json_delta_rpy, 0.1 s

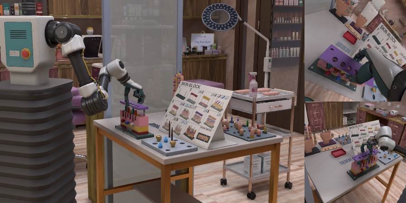R 356 -371 161, 0 -2 -100, 73 -68 1, 51, tips 15 13 124, 24 79 125, 6 79 125, -10 43 56, -22 42 51. Base. Camera -1681 -1109 588, 94 29 -19, 30 -95 0

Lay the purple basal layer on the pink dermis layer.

{"arm": {"position": {"x": 0.3, "y": 0.0, "z": -1.9}, "grip": 0.38}}
